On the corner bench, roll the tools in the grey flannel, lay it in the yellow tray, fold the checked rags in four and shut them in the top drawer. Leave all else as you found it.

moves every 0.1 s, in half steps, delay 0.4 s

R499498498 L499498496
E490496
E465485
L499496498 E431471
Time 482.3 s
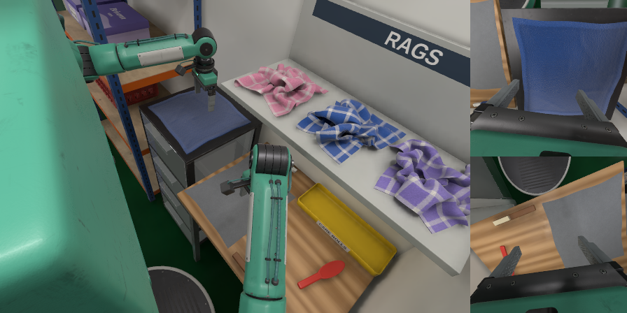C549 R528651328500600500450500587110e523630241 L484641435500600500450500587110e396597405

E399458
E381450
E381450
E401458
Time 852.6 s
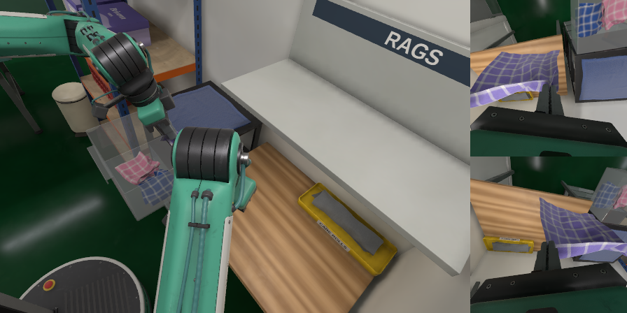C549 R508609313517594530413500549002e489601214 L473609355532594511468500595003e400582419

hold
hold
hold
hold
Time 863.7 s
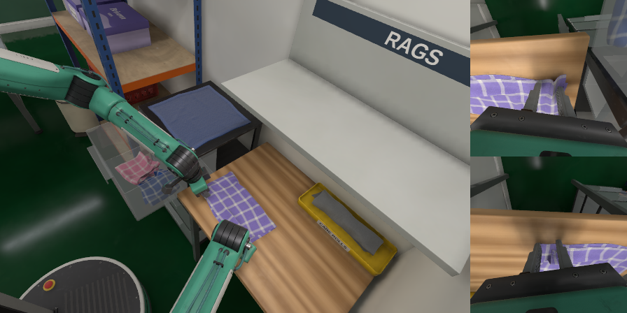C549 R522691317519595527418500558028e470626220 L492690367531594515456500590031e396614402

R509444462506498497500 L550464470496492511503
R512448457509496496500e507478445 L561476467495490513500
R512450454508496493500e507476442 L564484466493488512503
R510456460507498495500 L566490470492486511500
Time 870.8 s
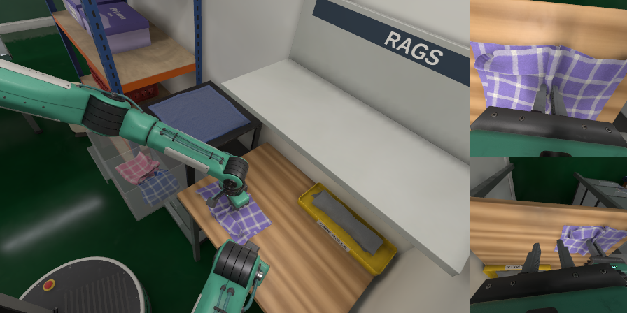C549 R526668301523591535416500555032e473618197 L517692353507600504443500582010e426608369

L496498503500500500512
L496496503500500500518
L496490503
L495484504500500500510
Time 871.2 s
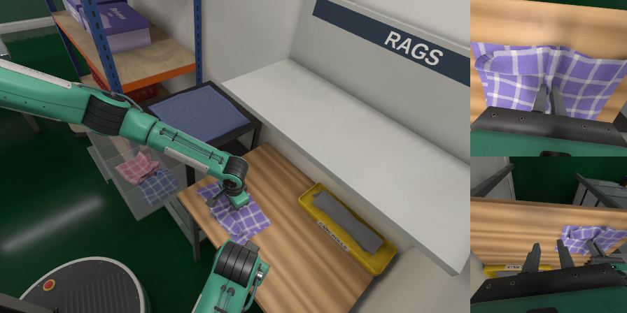C549 R526668301523591535416500555032e473618197 L517692353507600504443500582010e426608369

L493486508
L492494510
L494506506
L496514503
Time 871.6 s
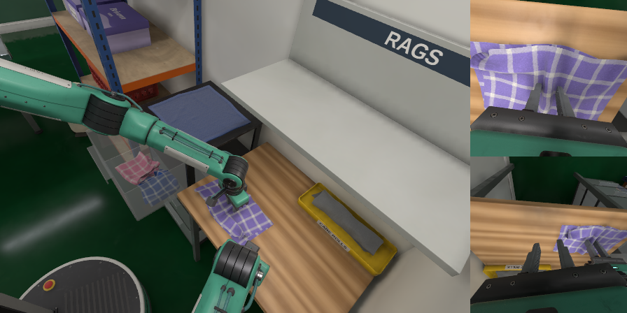C549 R526668301523591535416500555032e473618197 L517691353507600504443500582037e426608370

L497516501
L497510501
L497508501
hold
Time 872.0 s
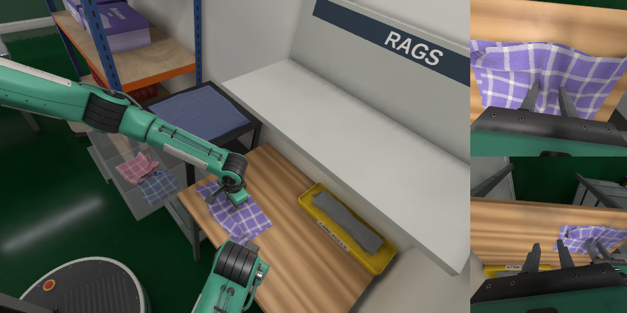C549 R526668301523591535416500555032e473618197 L516691355506600504443500582038e425608372

hold
hold
R499498502 L497508501500500500492
hold
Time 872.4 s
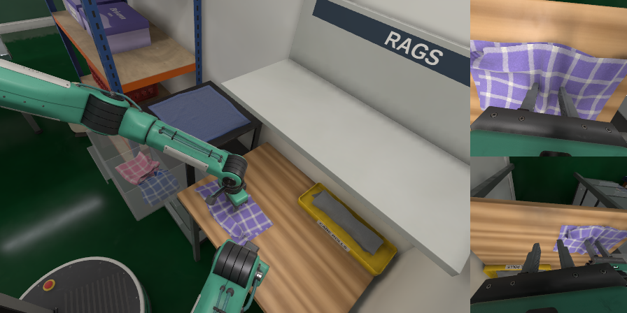C549 R526667301523591535416500555032e473618197 L517692355507600504443500582038e426608370

hold
hold
L495508502501500498492
hold
L494508503500498500492
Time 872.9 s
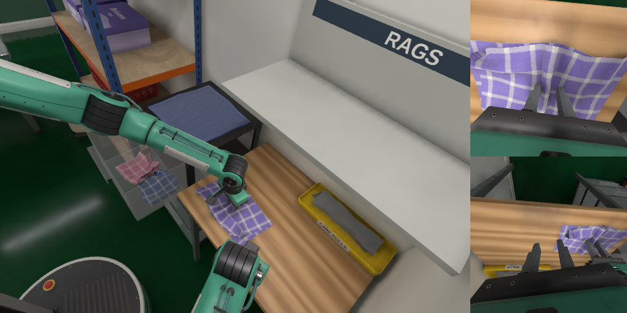C549 R526668301523591535416500555032e473618197 L517692355506600504443500582030e426608370

hold
L494508503502500501492
L494508503502500501492
L495508502500500500500
